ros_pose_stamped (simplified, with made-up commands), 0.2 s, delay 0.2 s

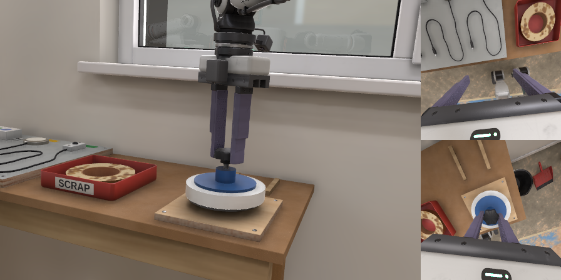R 465 -317 108, 0 0 -100, -49 -87 0, 41. L 341 185 181, 0 0 -100, 0 -100 0, 128. Base. Camera -161 -528 253, 92 36 -18, 37 -93 6
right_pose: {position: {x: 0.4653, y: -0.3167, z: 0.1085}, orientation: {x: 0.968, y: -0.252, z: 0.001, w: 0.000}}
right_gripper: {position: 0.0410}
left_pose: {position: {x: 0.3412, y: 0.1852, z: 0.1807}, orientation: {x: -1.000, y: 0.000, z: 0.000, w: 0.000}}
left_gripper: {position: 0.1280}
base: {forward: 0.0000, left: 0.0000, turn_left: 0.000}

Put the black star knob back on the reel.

right_pose: {position: {x: 0.4656, y: -0.3162, z: 0.1002}, orientation: {x: 0.968, y: -0.252, z: 0.001, w: 0.000}}
right_gripper: {position: 0.0010}
base: {forward: -0.0001, left: 0.0000, turn_left: 0.000}
